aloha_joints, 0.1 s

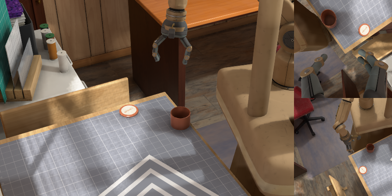R joints -51 35 89 0 66 -50, 230 315 157, -19 16 -97, 31 95 10, 70, tips 0 -44 122, 10 40 121, -10 40 121. Torso joints 452. Camera -994 579 943, 79 -12 -60, -17 -98 -3
[-0.889, 0.616, 1.556, 0.000, 1.156, -0.870, 0.66, 0.000, -0.044, 0.122, 0.010, 0.040, 0.121, -0.010, 0.040, 0.121, 0.452]

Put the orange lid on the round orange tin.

[-0.912, 0.734, 1.483, 0.151, 1.080, -0.819, 0.56, 0.000, -0.039, 0.123, 0.010, 0.032, 0.119, -0.010, 0.032, 0.119, 0.452]
